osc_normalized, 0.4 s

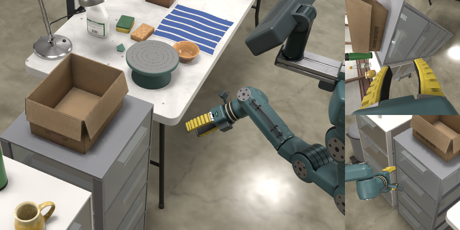R 457 -176 283, 71 32 -63, -35 -62 -71, 56. Camera 113 1011 1557, 24 -67 -70, -91 -40 8

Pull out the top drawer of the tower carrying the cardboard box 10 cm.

[0.185, 0.147, -0.149, 0.253, -0.260, -0.251, -0.21]
